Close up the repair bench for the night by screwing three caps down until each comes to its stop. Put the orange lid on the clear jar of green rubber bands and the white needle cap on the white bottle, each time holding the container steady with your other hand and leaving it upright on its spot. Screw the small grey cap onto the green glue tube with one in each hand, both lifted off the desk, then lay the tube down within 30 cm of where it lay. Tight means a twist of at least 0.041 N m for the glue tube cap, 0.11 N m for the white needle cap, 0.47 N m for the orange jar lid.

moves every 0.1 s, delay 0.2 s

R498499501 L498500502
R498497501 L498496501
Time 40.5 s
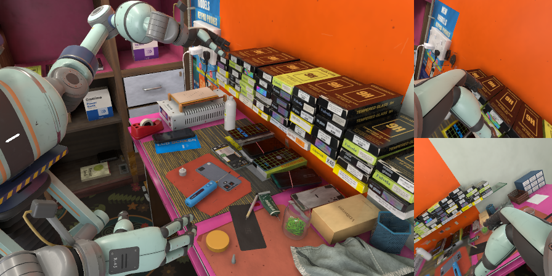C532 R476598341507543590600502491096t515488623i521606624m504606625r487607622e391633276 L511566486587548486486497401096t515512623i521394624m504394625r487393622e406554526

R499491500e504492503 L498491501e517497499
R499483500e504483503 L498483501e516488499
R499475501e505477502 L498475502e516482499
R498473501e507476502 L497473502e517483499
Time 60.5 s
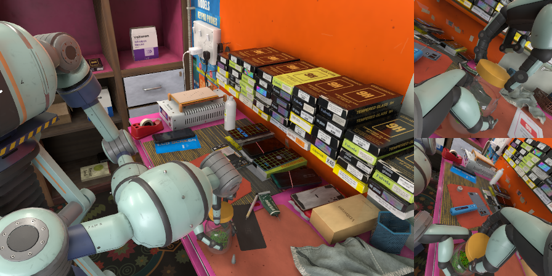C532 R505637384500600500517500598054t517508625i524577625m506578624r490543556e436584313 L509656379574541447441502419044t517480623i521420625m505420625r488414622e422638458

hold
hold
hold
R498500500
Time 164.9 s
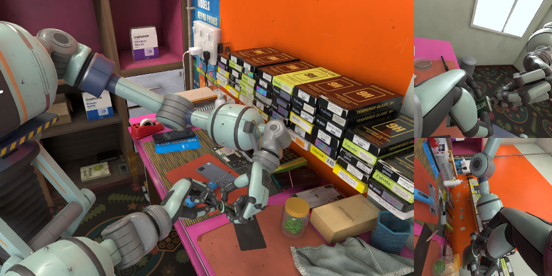C532 R501620372582551528501451587000t515540624i524550625m506549625r490543557e413583275 L508627375425565491477487597018t517477607i517431608m506456570r490459562e471600449

hold
hold
R498497503507505502500
R498498502514510505500
R498498502519512506500
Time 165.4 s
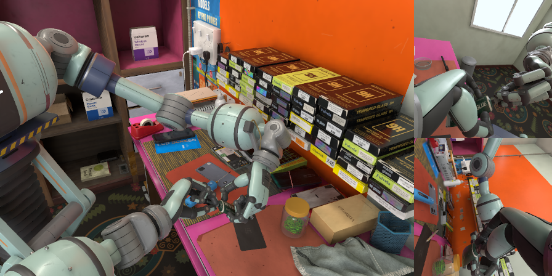C532 R501620372582551527502450587000t515540624i524550625m506549625r490543557e412584276 L508627375425565491477487597018t517477607i517431608m506456569r490459562e471600449

R498497502522513506500
R498498502524515507500
R498498502527517508500t501507498i499496498m500497498
R499498502530518509500t501508497m500496498r500500499
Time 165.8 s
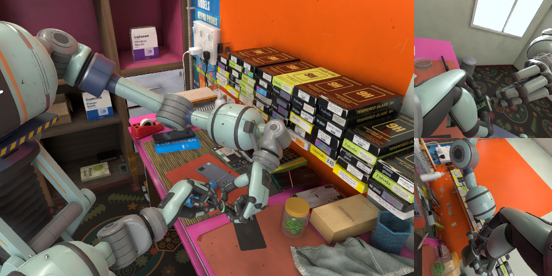C532 R501620372582551527522429567000t515540624i524550625m506549625r490543557e408595278 L508627375425565491477487597018t517477607i517431608m506456569r490459562e471600449

R498498502532520510500
R498497502534521510500
R498497502535521510500t501507498
R499498502535521510500
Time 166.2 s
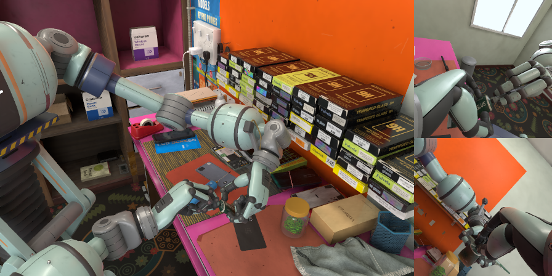C532 R501620372581552527547415523000t515541623i524550625m506549625r490543556e403611287 L508627375425565491477487597018t517477607i517431608m506456569r490459562e471600449

R499497502533521510500
R499497502531520510500
R499497502529518509500
R499498502526516507500
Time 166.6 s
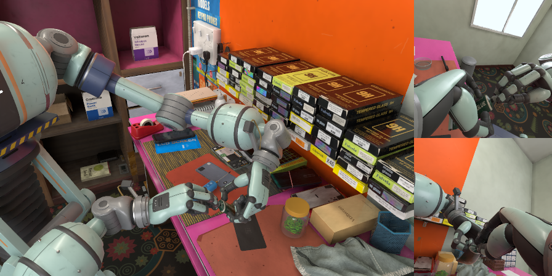C532 R501620372582551527558426466000t515541623i524551625m506548624r490543556e400624302 L508627375425565491477487596018t518477607i517431608m506456569r490459562e471600449

R499498502523514506500
R499498501520512506500
R499497501517511505500
R499498501510507503500
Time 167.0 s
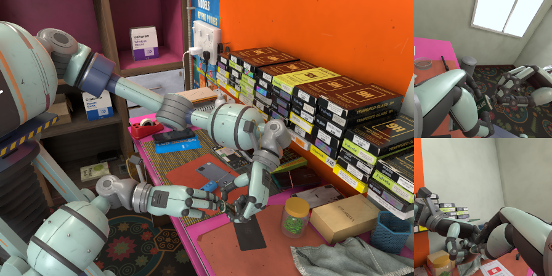C532 R501620372582551527553452430000t516541624i525551625m506548624r490543556e398630315 L508627375425565491477487596018t518477607i517431608m506456569r490459562e471600449

hold
hold
Rt500506498i498496499m500498499 Lt498497499i501504498
Rt500502500i499499500m500499500 Lt498495498i501507497m500500498r500499498
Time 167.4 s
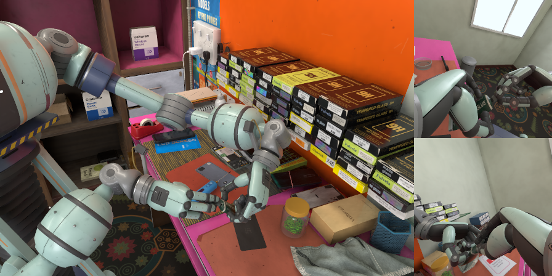C532 R501620372582551527549463421000t516541624i525551625m506548624r490543556e398631320 L508627375425565491477487596018t518477607i517431608m506456569r490459562e471600449

Rt500499500i500500499m500501500 Lt498494498i501508497m500500497r500500497
Ri500500499 Lr500500497
Rt500499500i500501500m500502500 Lt499494498m500500497r500499497
Rt500499500i500501500m500502500 Lr500499498
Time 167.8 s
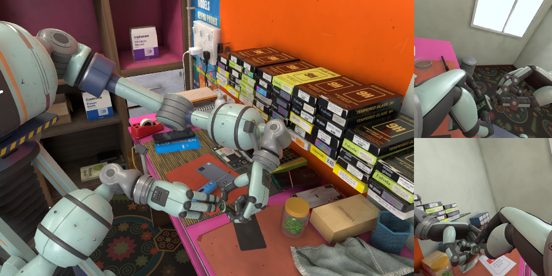C532 R501620372582551527549463421000t516539624i525552625m506548624r490543556e398631320 L508627375425565491477487596017t517477607i517431608m506456566r490459559e471600449

Rt500497500i500503500m500505501
Rt499493500i501509499m500512501r500499503 Lm500499498r500499498
Rt499489500i500514499m500519501r500499505
Rt499487500i499517499m500522500r500499505
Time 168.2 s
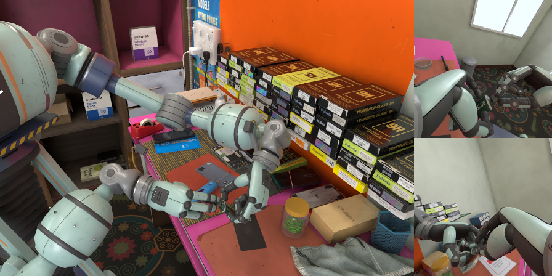C532 R501620372582551527549463421002t516537624i525556625m506552624r490543557e398631320 L508627375425565491477487596018t517476607i517431608m506456564r490458557e471600449

Rt499490500i498510500m500513500r500499506
Ri499503501m500504501r500499505
Rt500499500m500498501r500499504
hold
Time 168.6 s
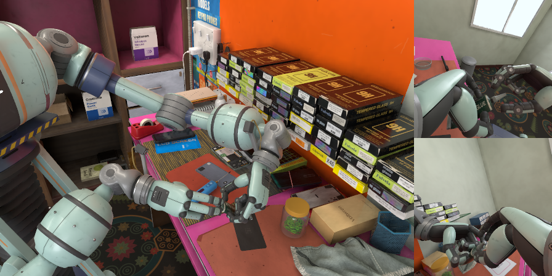C532 R501620372582551527549463421032t515524624i524571625m506572625r490541564e398631320 L508627375425565491477487597018t516476607i517431608m506455563r490457555e471600449

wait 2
R498498500
R494496499
R490494498
R489493498
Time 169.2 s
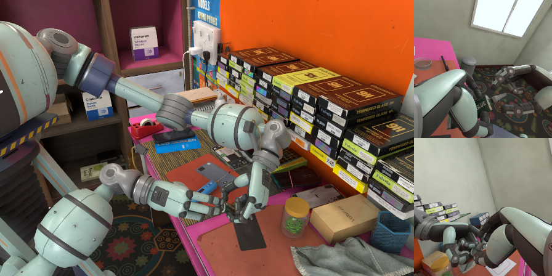C532 R501620372582551527549463421030t515525624i524569625m506570625r490540566e398631319 L508627375425565491477487597018t516476607i517431608m506455563r490457555e471600449

R490494498
R494496499
R497498500
hold
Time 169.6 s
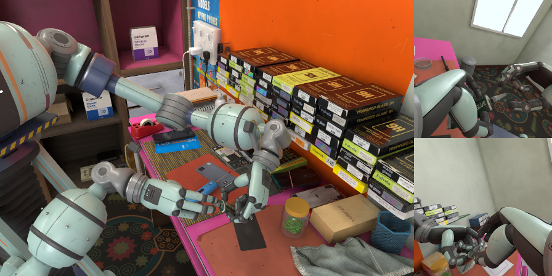C532 R497618371582551527549463421030t515525624i524569625m506570625r490540566e396632318 L508627375425565491477487597018t516476607i517431608m506455563r490457555e471600449

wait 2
Rt500496501i499505501m500496498
Rt499485502i497517502m499483486
Rt500473501i497529500m499477470
Rt500470499i495530498m500480459
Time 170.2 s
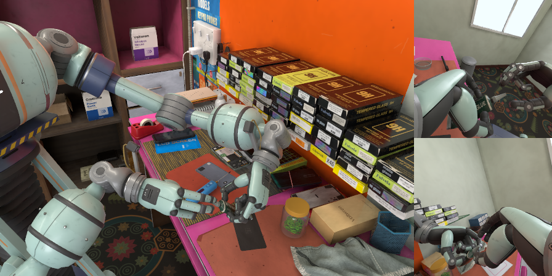C532 R497617371582551527549463421032t515523624i523572626m506567624r490540566e396632318 L508627375425565491477487597018t516476607i517431608m506455563r490457555e471600449

Rt501476497i494520496m501492467
Rm501499481
Ri497503499m501499491
hold
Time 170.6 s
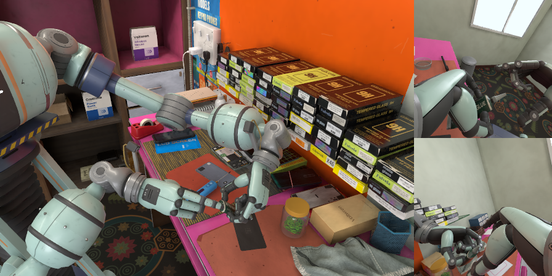C532 R497617371582551527549463421069t515490624i517604624m506545581r490540566e396632318 L508627375425565491477487597018t516476607i517431608m506455563r490457555e471600449

hold
Ri500499500
R499499501496497499500t500504501i500496501
R499499501491495498500t500507502i500493502
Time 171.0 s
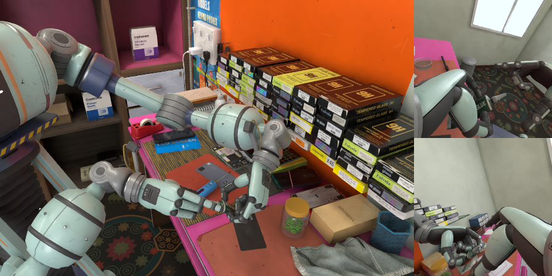C532 R497617371582551527549463421072t515487623i515606624m506543575r490540566e396632318 L508627375425565491477487597018t516476607i517431608m506455563r490457555e471600449

R499499501486492497500t500510501i500491501
R498499501483490496500t500511501i500490501
R498500501479487495500t500511500i500490500
R499499502475484494500t500510500i500490500
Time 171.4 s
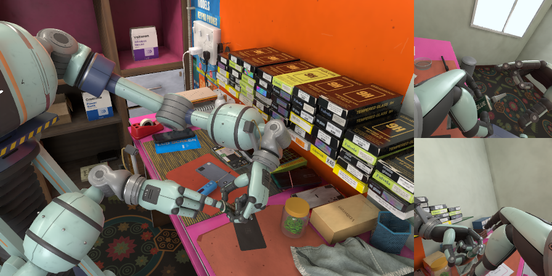C532 R497617371581552526554450432059t515496625i516597626m506543575r490540566e397629311 L508627375425565491477487597018t516476607i517431608m506455563r490457555e471600449

R499500501470481493500t500510500i500489500
R500500501466478493500t500510500i500489500
R500500501464476493500t500510500i500489500
R500500501463475493500t500509500i500489500
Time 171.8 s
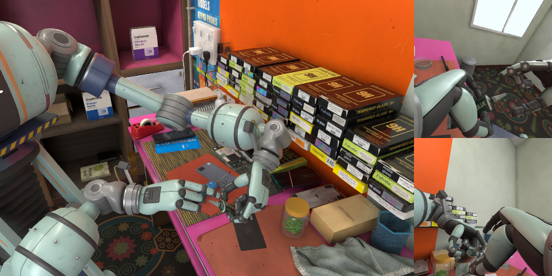C532 R497617371580555525560425471040t515508625i516584625m506543575r490540566e400620295 L508627375425565491477487597018t516476607i517431608m506455563r490457555e471600449

R501501501464475493500t500509500i500489500
R501501501465475493500t500509500i500495500
R502501501469477494500t500508500i500495500
R502501501473480495500t501508498i501490498m500500499
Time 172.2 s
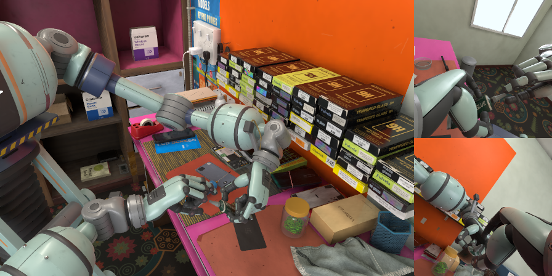C532 R498618371578559523550420533022t515519625i516571626m506543575r490540566e406601280 L508627375425565491477487597018t516476607i517431608m506455563r490457555e471600449

R502501502478483497500t500500499i500498500
R503501501482486497500t500502500i500498500
R503501502486489498500t500511498i500491498m500500498r500500499e516472502
R502501502489492499500t499499500i499502500m500500501r500500501e515475504
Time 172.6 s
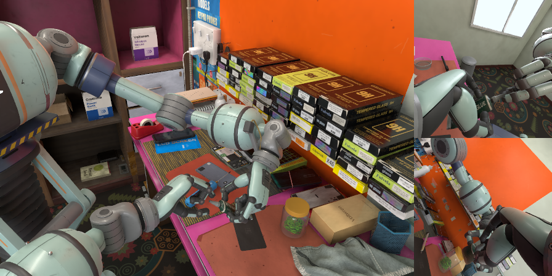C532 R499619372576561522530437571013t516526624i516565625m506543574r490540566e413584276 L508627375425565491477487597018t516476607i517431608m506455563r490457555e471600449

R502501502494495499500t499498500m500500501
R501501502r500500501
R501501502t500498501
R500500502500500500500
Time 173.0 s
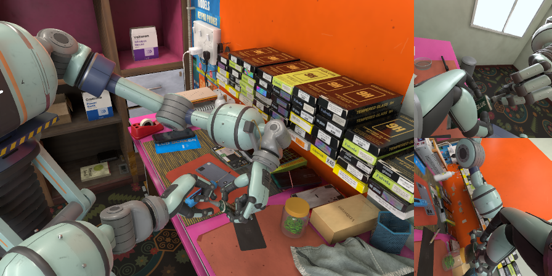C532 R501620372575562522521446582012t515527624i515566625m506543574r490540566e416577276 L508627375425565491477487597018t516476607i517431608m506455563r490457555e471600449

R500500502
R500500501
R500499501
R500499501
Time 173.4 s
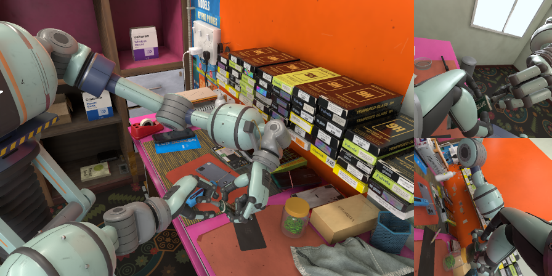C532 R501620372575562522521446582014t515526624i515567625m506543574r490540566e417577277 L508627375425565491477487597018t516476607i517431608m506455563r490457555e471600449

hold
hold
hold
R500498501t500505500i500497500
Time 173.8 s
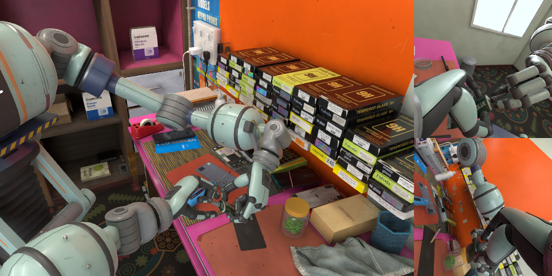C532 R502621372575562522521446582014t515526624i515567625m506543574r490540566e417577277 L508627375425565491477487597018t516476607i517431608m506455563r490457555e471600449

R501497501t500506500i500496500
Rt500506500i500496500
R499497502t500505500i500496500
Rt500505500i500496500
Rt500505500i500496500
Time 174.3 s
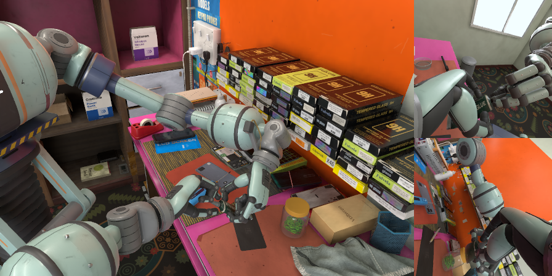C532 R503620372575563522521446582005t515533625i515563625m506543574r490540566e417577277 L508627375425565491477487597018t516476607i517431608m506455563r490457555e471600449

Rt500505500i500495500
Rt500500499i500495500
Rt500503499i500498499
Rt501506498i501495498m500500498r500500498
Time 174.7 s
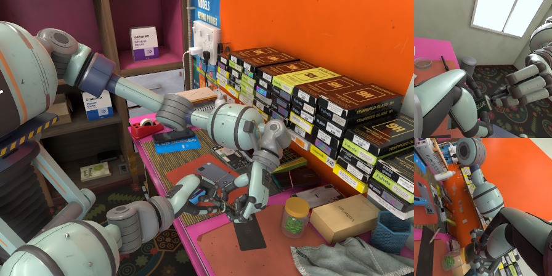C532 R502620373575562522521446582001t515536625i516559626m506543574r490540566e417577277 L508627375425565491477487597018t516476607i517431608m506455563r490457555e471600449

Rt501507498i501496498m500500497r500500497
hold
Rm500500497r500500497
Ri501495499m500500497r500500497
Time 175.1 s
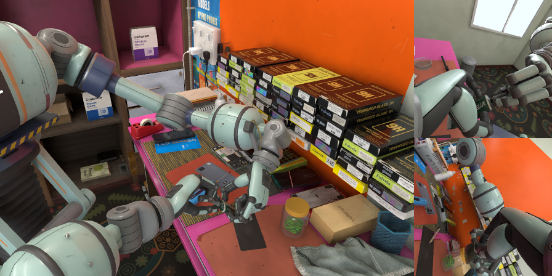C532 R503620373575562522521446582000t515537624i516559625m506543572r490540564e417577277 L508627375425565491477487597018t516476607i517431608m506455563r490457555e471600449

Rt500506499m500500497
Rm500500497r500501498
Ri500495498r500501498
Rt500506498m500501498
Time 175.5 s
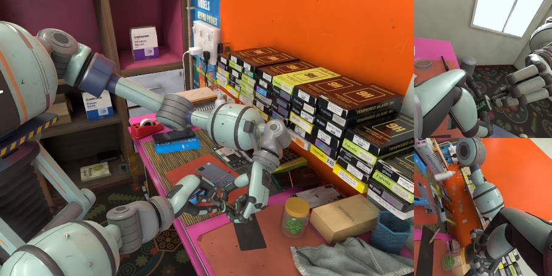C532 R503620373575562522521446582000t515537625i516559626m507544569r490541561e417577277 L508627375425565491477487597018t516476607i517431608m506455563r490457555e471600449

R499498501
hold
hold
Rt500504499i500496499
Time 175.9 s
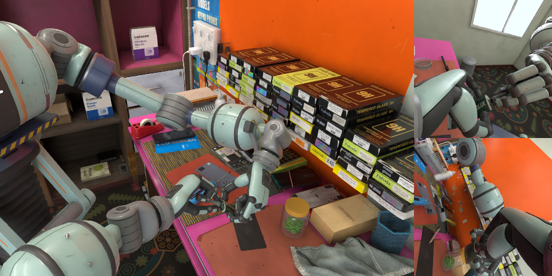C532 R503620373575562522521446582000t515537624i516559625m507545567r490541559e417577277 L508627375425565491477487597018t516476607i517431608m506455563r490457555e471600449

Rt500501500i500499500
Rt500499500i500501500
hold
Rt500499500i500501500
Ri500501500
Rt500499500i500502500
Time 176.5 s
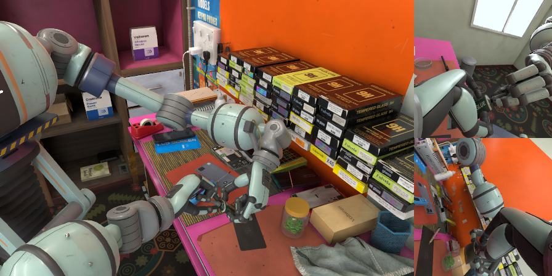C532 R503620373575562522521446582002t515535625i516560625m507545567r490541559e417577277 L508627375425565491477487597018t516476607i517431608m506455563r490457555e471600449

hold
Rt500499500i500501500
Ri500499500
hold
R499498500
